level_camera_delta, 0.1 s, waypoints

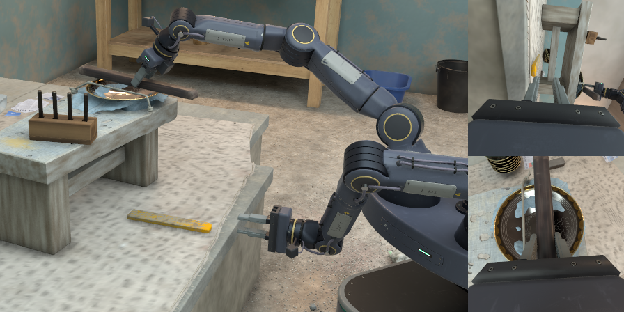R -236 556 1891, -53 79 31, 50 0 86, 33. L 60 835 1593, -97 0 25, 0 -100 0, 26. Camera 878, 2 38 93, 100 -4 0

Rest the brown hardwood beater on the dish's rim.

R500505500500500500467 L500500501
